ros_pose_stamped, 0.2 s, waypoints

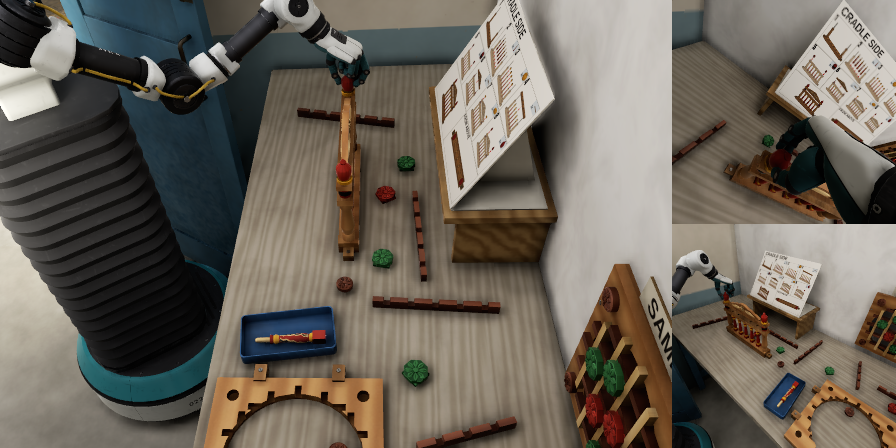R 632 -262 244, 0 1 -100, 81 -58 -1, 25, tips 15 27 124, 24 67 126, 7 67 125, -10 40 59, -21 40 53. Base. Camera 42 -1302 1024, 31 61 -73, 86 -51 -6
pose: {position: {x: 0.6322, y: -0.2622, z: 0.2441}, orientation: {x: -0.890, y: -0.457, z: 0.000, w: 0.003}}
gripper: {position: 0.0250}
thumb: {thumb_x: 0.0151, thumb_y: 0.0269, thumb_z: 0.1241}
index: {index_x: 0.0239, index_y: 0.0666, index_z: 0.1255}
middle: {middle_x: 0.0066, middle_y: 0.0674, middle_z: 0.1254}
ring: {ring_x: -0.0099, ring_y: 0.0404, ring_z: 0.0591}
little: {little_x: -0.0213, little_y: 0.0398, little_z: 0.0535}
base: {forward: 0.0000, left: 0.0000, turn_left: 0.000}

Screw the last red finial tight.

pose: {position: {x: 0.6318, y: -0.2637, z: 0.2443}, orientation: {x: -0.967, y: -0.253, z: 0.000, w: 0.000}}
gripper: {position: 0.0100}
thumb: {thumb_x: 0.0166, thumb_y: 0.0373, thumb_z: 0.1214}
index: {index_x: 0.0227, index_y: 0.0607, index_z: 0.1242}
middle: {middle_x: 0.0065, middle_y: 0.0624, middle_z: 0.1235}
ring: {ring_x: -0.0099, ring_y: 0.0413, ring_z: 0.0576}
little: {little_x: -0.0208, little_y: 0.0399, little_z: 0.0526}
